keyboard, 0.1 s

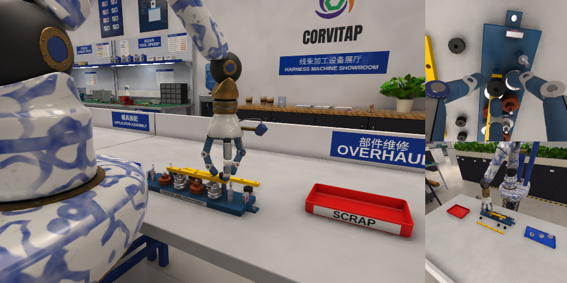R 30 217 605, 0 100 0, -82 0 -58, 35, tips 0 -26 147, 22 13 146, -22 13 147. Base. Camera 1111, 0 22 98, 100 0 0

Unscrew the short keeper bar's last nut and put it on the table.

> x2 thumb 0 2 0 index -2 -1 0 middle 3 -2 1
